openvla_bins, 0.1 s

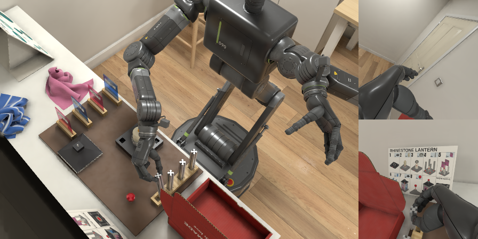R -78 190 1323, 44 81 39, -69 59 -42, 12, tips 14 31 124, 23 58 125, 7 58 125, -10 42 56, -21 39 55. L 325 61 976, -61 73 -29, -79 -56 26, 96, tips 15 12 123, 21 -106 124, 4 -106 125, -13 -107 122, -28 -104 102. Base. Camera 2205, 5 -55 -84

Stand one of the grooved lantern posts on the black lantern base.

120 114 130 128 128 128 0 128 128 128 128 128 128 128 128 128 128 128 128 128 128 128 128 128 128 128 128 128 255 128 128 128 128 128 128 128 128 128 128 128 128 128 128 128 128 128 128
